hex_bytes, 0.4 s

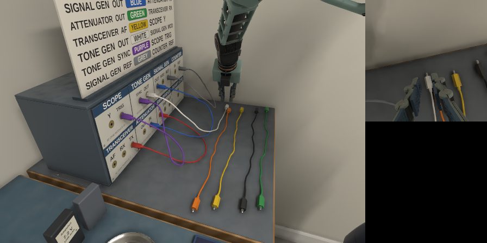R 173 375 822, 15 86 49, 96 0 -30, 22. Camera 440, -1 51 86, 100 3 0

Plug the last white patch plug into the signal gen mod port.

81E7FC8F1800800800D72
